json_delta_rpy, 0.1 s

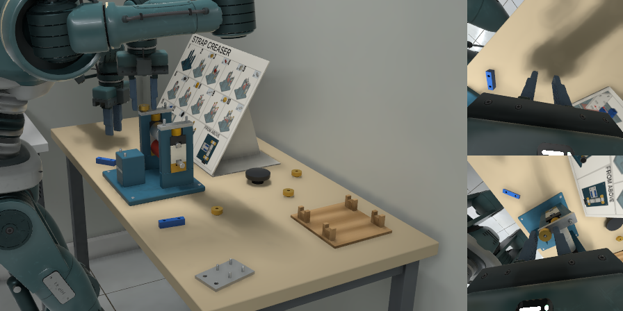R 280 -19 173, 0 -1 -100, 96 -27 0, 32. L 275 207 49, -1 0 -100, 77 64 -1, 30. Base. Camera -207 -1340 576, 45 82 -35, 88 -48 1

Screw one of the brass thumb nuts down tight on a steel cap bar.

{"right": {"position": {"x": 0.6, "y": 0.7, "z": 0.1}, "rotation": {"roll": 0.0, "pitch": 0.1, "yaw": 12.5}}}
